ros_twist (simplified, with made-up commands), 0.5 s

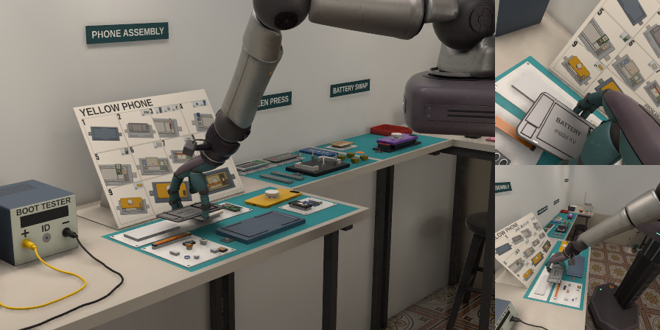R 624 -39 50, 2 -1 -100, 92 -40 2, 71, tips 15 2 124, 24 87 126, 6 88 126, -10 43 56, -22 42 51. Camera 58 1382 525, 28 -93 -24, -96 -29 0

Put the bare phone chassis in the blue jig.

twist: {linear: {x: -0.179, y: -0.075, z: -0.007}, angular: {x: 0.00, y: 0.00, z: -0.07}}
gripper: {position: 0.056}
thumb: {thumb_x: 0.000, thumb_y: 0.000, thumb_z: 0.000}
index: {index_x: 0.000, index_y: 0.000, index_z: 0.000}
middle: {middle_x: 0.000, middle_y: 0.000, middle_z: 0.000}
ring: {ring_x: 0.000, ring_y: 0.000, ring_z: 0.000}
little: {little_x: 0.000, little_y: 0.000, little_z: 0.000}
